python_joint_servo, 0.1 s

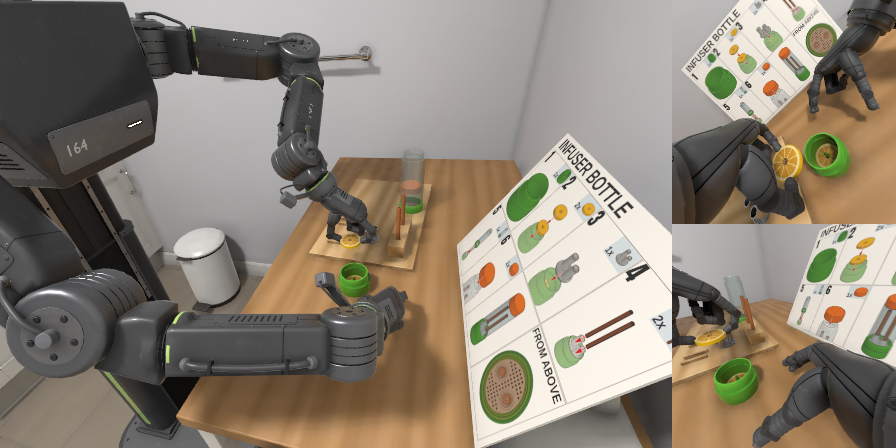R joints 37 12 -31 52 83 -64 -22, 550 -26 36, -43 57 -70, 80 60 0, 81, tips 13 -8 104, 20 86 105, 5 86 105, -8 34 55, -18 33 50. L joints 80 33 -114 109 31 -66 98, 499 87 81, -1 1 -100, -100 2 1, 23, tips 14 -15 90, 14 -64 91, 5 -38 53, -8 -35 47, -18 -35 43. Torso joints 784. Base. Camera 621 -419 471, -24 80 -55, 97 23 -8
right.servo_j([0.651, 0.208, -0.548, 0.911, 1.455, -1.123, -0.389])
right.gripper.move(0.081)
right.move_thumb(0.013, -0.008, 0.104)
right.move_index(0.020, 0.086, 0.105)
right.move_middle(0.005, 0.086, 0.105)
right.move_ring(-0.008, 0.034, 0.055)
right.move_little(-0.018, 0.033, 0.050)
left.servo_j([1.403, 0.578, -1.988, 1.908, 0.538, -1.146, 1.706])
left.gripper.move(0.023)
left.move_thumb(0.014, -0.015, 0.090)
left.move_index(0.014, -0.064, 0.091)
left.move_middle(0.005, -0.038, 0.053)
left.move_ring(-0.008, -0.035, 0.047)
left.move_little(-0.018, -0.035, 0.043)
torso.move(0.784)
base.move(0.000, 0.000, 0.000)

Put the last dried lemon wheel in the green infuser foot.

right.move_ring(-0.009, 0.034, 0.056)
left.servo_j([1.357, 0.451, -1.973, 1.779, 0.536, -1.135, 1.722])
left.gripper.move(0.008)
left.move_thumb(0.014, -0.020, 0.090)
left.move_index(0.014, -0.060, 0.090)
left.move_ring(-0.008, -0.036, 0.047)
left.move_little(-0.018, -0.034, 0.043)
